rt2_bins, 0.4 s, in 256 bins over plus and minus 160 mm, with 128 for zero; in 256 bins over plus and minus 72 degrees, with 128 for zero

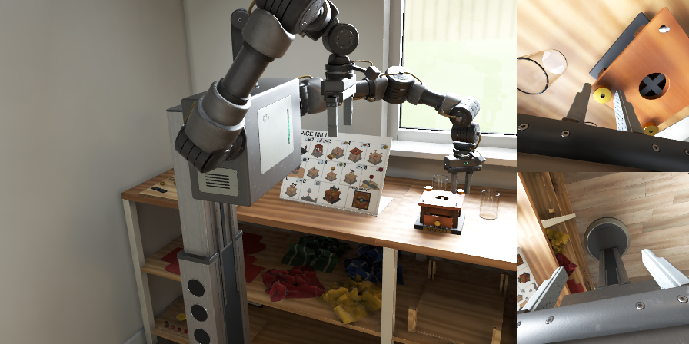R 317 -19 468, 0 0 -100, 0 -100 0, 110. L 568 553 114, 0 0 -100, -89 -45 0, 34. Base. Camera 661 -1127 755, -44 84 -33, 89 44 -6

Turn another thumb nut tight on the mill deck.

0 128 128 128 128 128 128 0 128 128 128 128 128 216 176 128 128 128
